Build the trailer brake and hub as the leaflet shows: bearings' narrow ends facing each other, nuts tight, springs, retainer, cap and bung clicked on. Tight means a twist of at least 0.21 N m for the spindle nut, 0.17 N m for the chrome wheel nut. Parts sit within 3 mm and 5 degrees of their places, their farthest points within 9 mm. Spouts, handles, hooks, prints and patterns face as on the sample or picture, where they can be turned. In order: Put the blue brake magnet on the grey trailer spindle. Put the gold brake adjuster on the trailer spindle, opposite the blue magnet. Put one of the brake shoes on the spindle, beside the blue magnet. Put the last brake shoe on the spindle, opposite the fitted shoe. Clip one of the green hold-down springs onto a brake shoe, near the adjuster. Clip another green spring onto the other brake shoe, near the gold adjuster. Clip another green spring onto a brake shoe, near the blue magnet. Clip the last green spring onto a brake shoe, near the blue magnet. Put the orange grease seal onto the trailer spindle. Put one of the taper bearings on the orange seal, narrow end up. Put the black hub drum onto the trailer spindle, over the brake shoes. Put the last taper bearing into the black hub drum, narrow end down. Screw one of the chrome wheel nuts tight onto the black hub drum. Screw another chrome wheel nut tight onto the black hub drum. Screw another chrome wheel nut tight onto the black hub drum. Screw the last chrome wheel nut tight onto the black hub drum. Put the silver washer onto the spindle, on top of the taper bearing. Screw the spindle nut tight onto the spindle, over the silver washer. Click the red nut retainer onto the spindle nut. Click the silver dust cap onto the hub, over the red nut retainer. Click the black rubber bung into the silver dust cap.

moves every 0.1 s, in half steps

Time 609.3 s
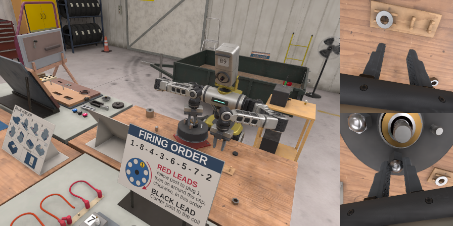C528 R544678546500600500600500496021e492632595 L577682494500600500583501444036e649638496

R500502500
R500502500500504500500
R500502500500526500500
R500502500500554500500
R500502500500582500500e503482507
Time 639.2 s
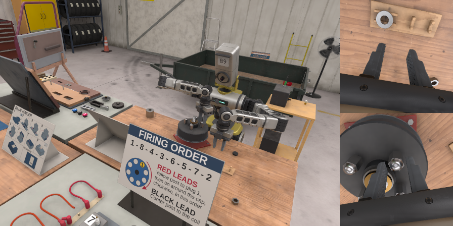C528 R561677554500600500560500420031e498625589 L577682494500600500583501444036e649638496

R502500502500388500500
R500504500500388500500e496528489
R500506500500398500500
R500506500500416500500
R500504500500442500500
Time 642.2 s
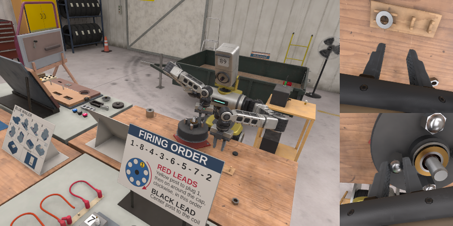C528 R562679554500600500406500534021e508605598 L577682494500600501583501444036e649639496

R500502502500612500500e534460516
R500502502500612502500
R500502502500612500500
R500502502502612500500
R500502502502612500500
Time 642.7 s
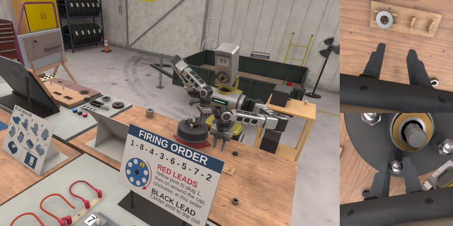C528 R562679554500600500485500599021e517594603 L577682494500600500583501444036e649638496

R500502502500612500500
R500502500502600500500
R500502500502576500500
R500502500500548500500
hold
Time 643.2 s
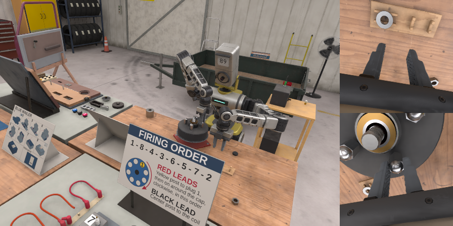C528 R562679554501600500561500579021e527588606 L577682494500600500583501444036e649638496

R500502500502504500500
hold
hold
R500502500500498500510
hold
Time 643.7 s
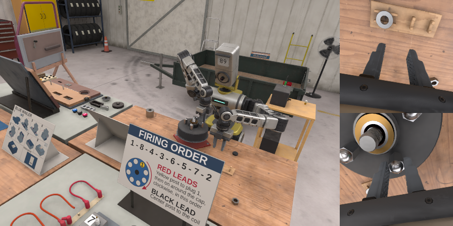C528 R562679554500600500563500578031e528587607 L577682494500600500583501444036e649638496

hold
hold
R500496500502484500500
R500490500502460500500
R500488500500432500500
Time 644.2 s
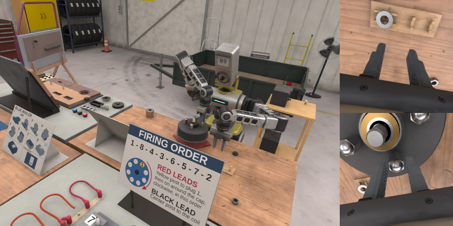C528 R562678554500600501545499589031e526589606 L577682494500600500583501444036e649638496

R500494500500408500500
R500500500500394500500
R500500500500388500500e460532485
R500500500500388500500
R500500500500388500500
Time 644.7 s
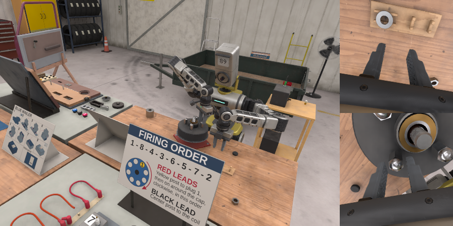C528 R562677554499600501447499585031e514597602 L577682494500600500583501444036e649638496

R500500500500388500500
R500500500500390500500
R500500500500390500500e475532483
R500500500500388500500
R500502500500388500500
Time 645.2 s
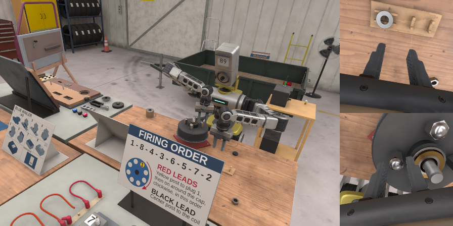C528 R562677554499600500400499495031e506607597 L577682494500600500583501444036e649638496

R500502500500388500500
R500500500500388500500e484532487
R500500500502388500500
R500500500502388500500
R500500498500388500500e488530488
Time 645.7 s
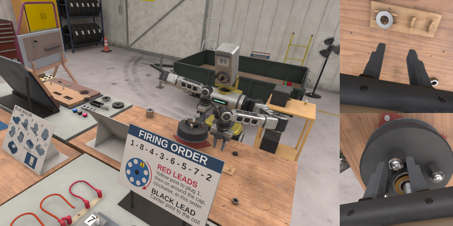C528 R562677554500600500457500410031e501617592 L577682494500600500583501444036e649638496

R500500500500388500500
R500500500500388500500
R500500500500388500500
R500500500500388500500e494526489
R500502500500388500500
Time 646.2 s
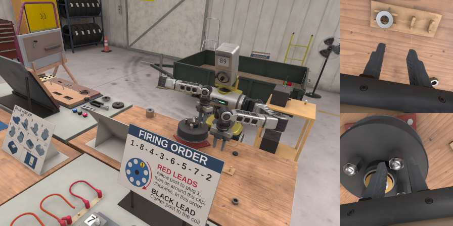C528 R562677554500600499558499419031e498626589 L577682494500600500583501444036e649638496

R500504500500388500500
R500506500500398500500
R500506500500416502500e499518492
R502504500500442502500
R502502500500468500500
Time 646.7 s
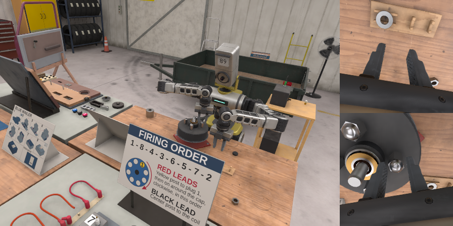C528 R562678554500600499598500482031e498632587 L577682494500600500583501444036e649638496

R500502500500488500468
hold
R500500500500500500500
hold
R500500500500514500500
R500502500500540500500
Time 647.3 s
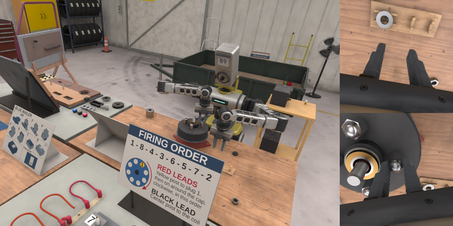C528 R562678554501600499598499481021e497633587 L577682494500600500583501444036e649638496

R500502500500570500500
R500502500500598500500e505474509
R500502500500612500500
R500502500500616500500
R500502500500616500500e506468513
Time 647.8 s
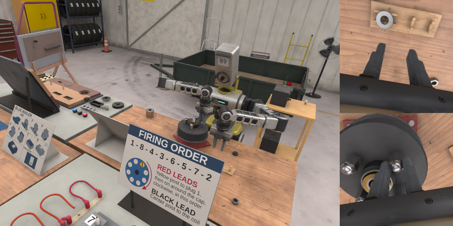C528 R562679554500600499546499411021e498626589 L577682494500600500583501444036e649638496

R500502500500616498500
R500502500500616498500
R500502500500618500500e510466514
R500502500500618500500
R500502500500616500500
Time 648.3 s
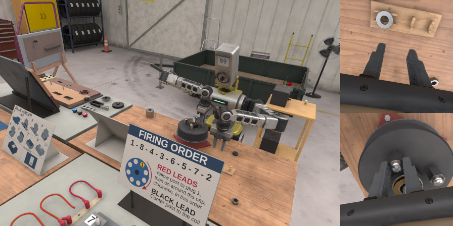C528 R562679554499600500440499420021e501617592 L577682494500600500583501444036e649638496

R500502500500616500500e516464515
R500502500498616500500
R500502500498618500500
R500502500500618500500e522462516
R500502500500616500500
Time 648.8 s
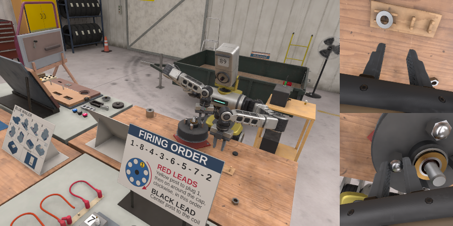C528 R562679554500600501402499518021e506607596 L577682494500600500583501444036e649638496

R500502500498616500500
R500502500500616500500
R500502500500616500500e535460518
R500502500500616502500
R500502500500616502500
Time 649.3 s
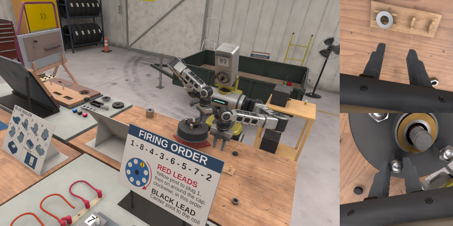C528 R562679554500600501472499596021e515597601 L577682494500600500583501444036e649638496

R500502502500616500500
R500502502500616500500
R500502502500604502500
R500502500500580502500
R500502500500550500500
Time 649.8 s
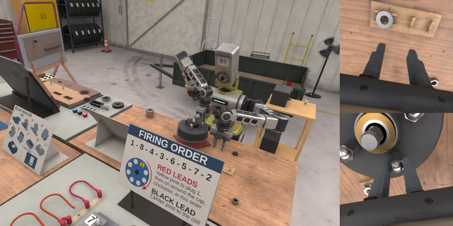C528 R562679554501600500565499576021e526588606 L577682494500600500583501444036e649638496

R500502500500520500500
hold
hold
R500502502500500500510
hold
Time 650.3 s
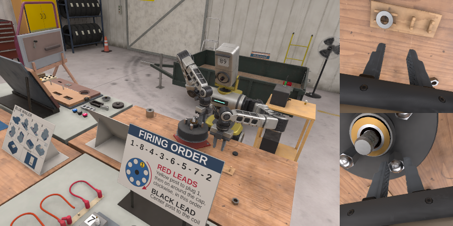C528 R562679554501600500572499569031e528588606 L577682494500600500583501444036e649638496

hold
hold
R500496498500484500500
R500490498500458500500
R500490500500430500500
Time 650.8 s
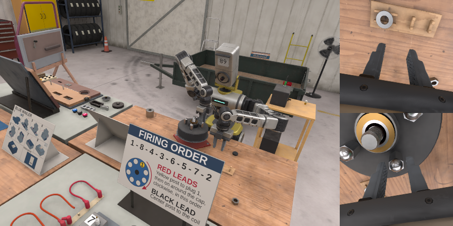C528 R562678554501600500555499583031e525589606 L577682494500600500583501444036e649638496

R500496500500406500500
R500500500500392502500
R500500500500388500500
R500500500500388500500
R498500500500388500500
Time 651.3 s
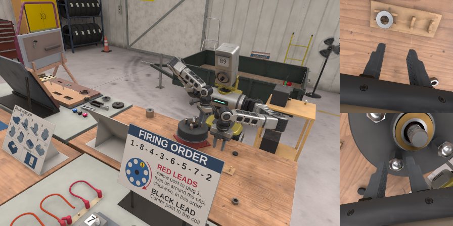C528 R562677554500600500457500590031e513598601 L577682494500600500583501444036e649638496

R500500500500386500500e471534483
R500500500500386500500
R500500500500386500500
R500500500500386500500
R500502500500388500500e480532484
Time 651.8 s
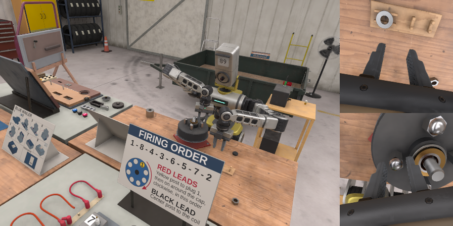C528 R561677554499600500400499504031e505608596 L577682494500600500583501444036e649638496

R500504500500388500500
R500504500500396500500
R500506500500416500500
R500506500500442500500
R500504498500468500500
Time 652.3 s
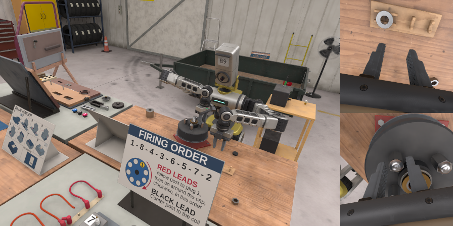C528 R561679554499600500426499433031e501616593 L577682494500600500583501444036e649638496

R500502500500486500468
hold
hold
hold
R500500500500514500500e505490505
R500500500500540500500
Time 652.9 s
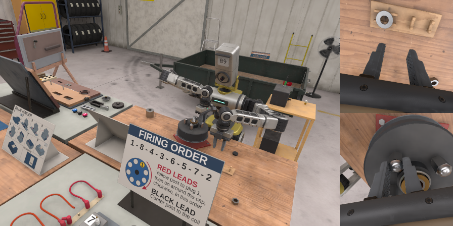C528 R562679554499600500426499433021e501616593 L577682494500600500583501444036e649638496

R500500502500568500500
R500500502500594500500
R500500502500608500500e518464515
R499500504500612500500
R501502504500612500500
